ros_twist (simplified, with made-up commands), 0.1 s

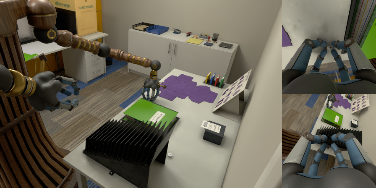R 533 -142 470, 14 78 -61, 86 -40 -31, 28, tips 0 -23 178, 24 1 179, 0 24 179, -23 0 179. L 628 640 21, -4 -17 -98, 56 -82 12, 29, tips 0 24 179, 24 0 178, 0 -24 179, -24 0 179. Base. Camera 988 -654 896, -27 81 -53, 93 35 6

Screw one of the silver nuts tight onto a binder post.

right_twist: {linear: {x: 0.000, y: 0.000, z: 0.000}, angular: {x: 0.00, y: 0.00, z: 0.00}}
right_gripper: {position: 0.028}
right_thumb: {thumb_x: 0.000, thumb_y: 0.000, thumb_z: 0.000}
right_index: {index_x: 0.000, index_y: 0.000, index_z: 0.000}
right_middle: {middle_x: 0.000, middle_y: 0.000, middle_z: 0.000}
right_ring: {ring_x: 0.000, ring_y: 0.000, ring_z: 0.000}
left_twist: {linear: {x: 0.004, y: 0.021, z: -0.002}, angular: {x: 0.15, y: -0.02, z: 0.00}}
left_gripper: {position: 0.029}
left_thumb: {thumb_x: 0.000, thumb_y: 0.000, thumb_z: 0.000}
left_index: {index_x: 0.000, index_y: 0.000, index_z: 0.000}
left_middle: {middle_x: 0.000, middle_y: 0.000, middle_z: 0.000}
left_ring: {ring_x: 0.000, ring_y: 0.000, ring_z: 0.000}
cmd_vel: {linear: {x: 0.000, y: 0.000}, angular: {z: 0.00}}
